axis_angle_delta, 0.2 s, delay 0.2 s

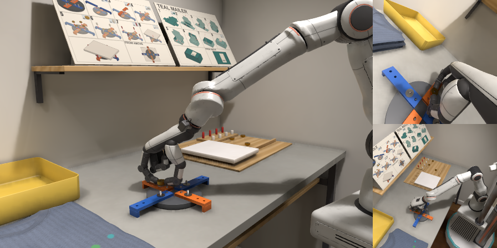R 478 484 23, 0 0 -100, 88 48 0, 7, tips 25 46 154, 28 84 156, 9 64 89, -15 62 79, -32 60 72. Base. Camera -263 913 358, 81 -56 -18, -57 -82 0

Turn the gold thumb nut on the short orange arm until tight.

position: 0.0 0.1 0.0; rotation: -0.06 0.13 0.99 0.6; gripper: 1.3; thumb: -0.3 -0.4 -0.1; index: -0.1 0.4 -0.1; middle: 0.0 0.0 0.0; ring: 0.0 0.0 0.0; little: 0.1 0.0 0.0
base: 0.0 0.0 0.0
